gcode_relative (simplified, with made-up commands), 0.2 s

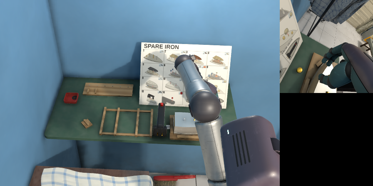R 430 -314 964, 1 0 -100, -80 -60 -1, 28, tips 15 25 124, 24 68 126, 6 68 125, -10 40 66, -21 39 60. Base. Camera -202 623 2014, 56 -48 -67, -66 -75 0

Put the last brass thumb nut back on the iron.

G91 G1 X13.6 Y-13.7 Z-13.9 A-0.1 B0.2 C13.1 S27.5
